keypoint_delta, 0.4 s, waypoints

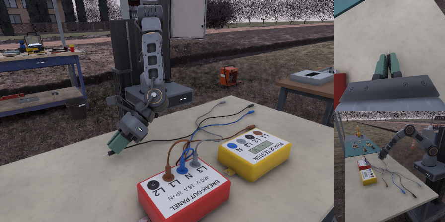R -164 332 501, -67 61 -42, -44 13 89, 11. Base. Camera 1231, -1 40 91, 100 3 0

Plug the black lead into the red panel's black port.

R493417474521539532545545515 B500500500
